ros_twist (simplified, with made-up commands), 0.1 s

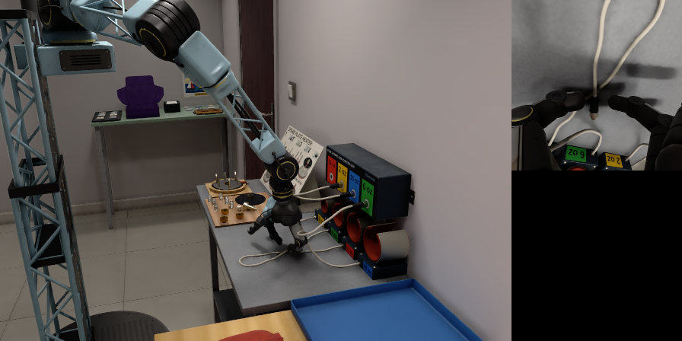R 590 -422 18, 10 11 -99, -34 94 7, 30, tips 0 -28 158, 30 125 157, 0 26 160, -30 124 157. Camera 98 -1534 668, 32 89 -32, 94 -35 -2

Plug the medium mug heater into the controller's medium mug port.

twist: {linear: {x: 0.011, y: 0.011, z: -0.011}, angular: {x: 0.00, y: 0.00, z: 0.00}}
gripper: {position: 0.027}
thumb: {thumb_x: 0.000, thumb_y: -0.005, thumb_z: 0.010}
index: {index_x: 0.000, index_y: 0.000, index_z: -0.010}
middle: {middle_x: 0.000, middle_y: 0.016, middle_z: 0.010}
ring: {ring_x: 0.000, ring_y: 0.000, ring_z: 0.000}
